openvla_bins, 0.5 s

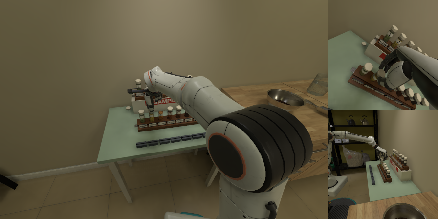R -81 -4 785, 0 78 63, -18 -62 76, 25, tips 21 42 176, 34 89 178, 8 87 178, -15 61 79, -31 59 72. Base. Head 7 38. Camera 614, 0 -78 -62

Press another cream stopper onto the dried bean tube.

128 136 134 128 128 128 19 128 128 128 128 128 128 128 128 128 128 128 128 128 128 128 128 128 128 128 128
